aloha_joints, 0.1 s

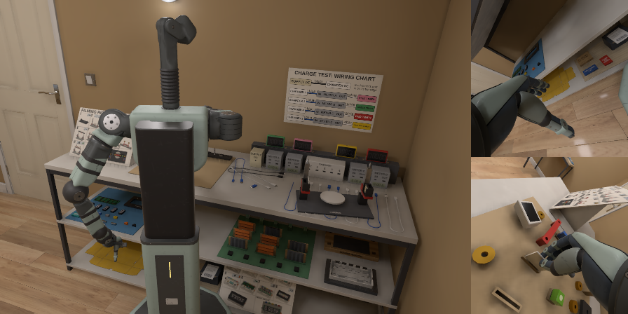R joints 87 -19 9 36 -20 -27 -40, 587 102 841, 0 -3 -100, 35 94 -3, 0, tips 13 34 104, 20 44 105, 4 44 105, -8 34 53. L joints 154 146 -44 65 -26 -1 -131, 167 304 527, 1 -2 -100, -100 0 -1, 81, tips 13 10 103, 18 -89 104, 3 -90 105, -11 -90 102. Torso joints 782. Base. Camera -1147 -175 1620, 91 -5 -40, -4 -100 3
[2.691, 2.548, -0.773, 1.136, -0.454, -0.020, -2.283, 1.00, 0.013, 0.010, 0.103, 0.018, -0.089, 0.104, 0.003, -0.090, 0.105, -0.011, -0.090, 0.102, 1.523, -0.328, 0.149, 0.625, -0.347, -0.474, -0.701, 0.00, 0.013, 0.034, 0.104, 0.020, 0.044, 0.105, 0.004, 0.044, 0.105, -0.008, 0.034, 0.053, 0.782, 0.000, 0.000, 0.000]

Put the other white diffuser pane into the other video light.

[2.691, 2.547, -0.773, 1.136, -0.454, -0.020, -2.284, 1.00, 0.013, 0.010, 0.103, 0.018, -0.089, 0.104, 0.003, -0.089, 0.105, -0.011, -0.090, 0.102, 1.524, -0.328, 0.149, 0.626, -0.347, -0.474, -0.701, 0.00, 0.015, 0.052, 0.096, 0.018, 0.036, 0.102, 0.004, 0.035, 0.101, -0.008, 0.034, 0.051, 0.782, 0.000, 0.000, 0.000]
